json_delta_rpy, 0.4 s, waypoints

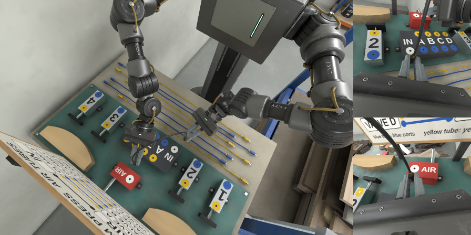R 774 0 115, 79 32 -52, 37 -93 0, 12. L 576 98 103, 80 -27 -53, -32 -95 0, 12. Base. Camera 809 159 768, -37 -20 -91, -59 80 7

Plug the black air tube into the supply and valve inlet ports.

{"right": {"position": {"x": 48.3, "y": 12.8, "z": -11.6}, "grip": 0.00}, "left": {"position": {"x": 47.4, "y": -11.9, "z": -10.5}, "grip": 0.00}}
